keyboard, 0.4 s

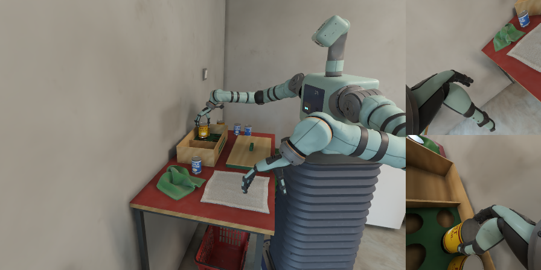R 1 442 1391, 0 100 0, -94 0 -33, 51, tips 13 7 105, 18 70 105, 3 71 105. L 163 352 533, 0 100 0, 98 0 -19, 81, tips 13 10 103, 18 -89 104, 3 -90 105. Base. Camera 564, 0 34 94, 100 0 0

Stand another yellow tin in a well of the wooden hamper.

R> f4 x15
